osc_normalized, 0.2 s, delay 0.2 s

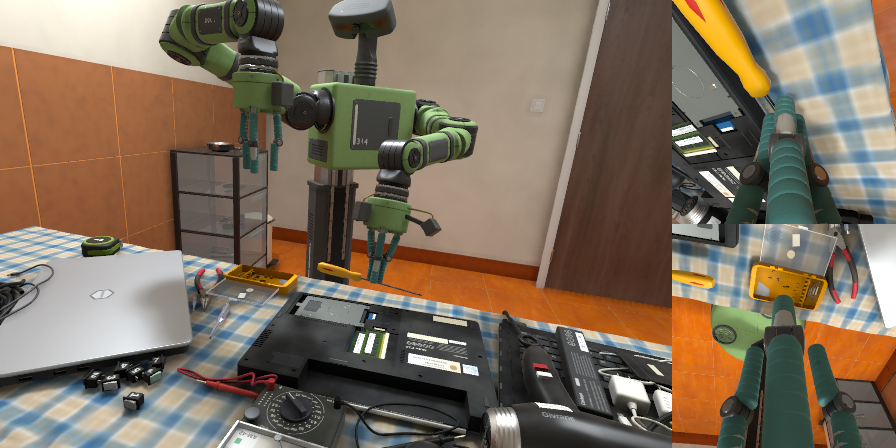R 388 -410 255, 0 0 -100, 0 -100 0, 42. L 494 -217 57, 16 -24 -96, -73 63 -28, 6. Camera 1033 -600 340, -85 46 -27, 46 89 6

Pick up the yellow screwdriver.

[0.000, 0.000, 0.000, 0.000, 0.000, 0.000, 0.18, 0.027, 0.058, 0.109, -0.163, 0.153, 0.001, 1.00]
